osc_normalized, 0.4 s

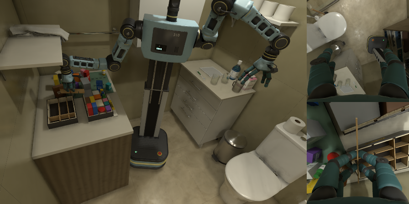R 157 -616 138, -1 1 -100, 99 14 -1, 0, tips 19 -8 130, 19 7 131, -19 7 131, -19 -7 131. L 327 465 459, 0 0 -100, 0 -100 0, 112, tips 19 66 131, 19 -66 131, -19 -66 131, -19 66 131. Base. Camera 1070 -127 863, -77 8 -64, -1 99 13

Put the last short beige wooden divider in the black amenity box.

[0.403, -0.251, -0.165, 0.002, -0.001, 0.367, 1.00, 0.000, 0.000, 0.000, 0.000, 0.000, 0.000, 0.000, 0.000, 0.000, 0.000, 0.000, 0.000, 0.001, -0.004, 0.001, 0.000, 0.000, 0.000, -1.00, 0.000, 0.000, 0.000, 0.000, 0.000, 0.000, 0.000, 0.000, 0.000, 0.000, 0.000, 0.000, 0.000, 0.000, 0.000]
